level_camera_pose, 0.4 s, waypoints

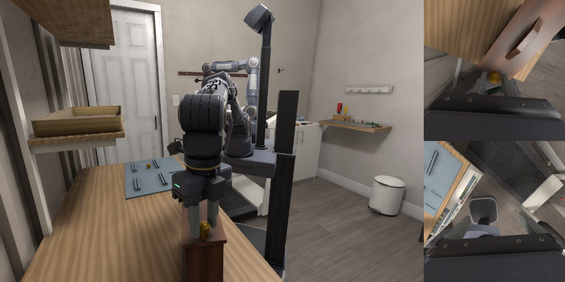R -33 76 1436, 0 100 0, 37 0 93, 110. L -17 263 336, -1 100 0, 75 0 66, 34. Base. Camera 471, 0 25 97, 100 0 0
R492519609500600500537500593110 L496566334499600500575500566034 B500500500

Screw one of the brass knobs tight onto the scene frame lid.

L496566334499600500494500600034 B500500499
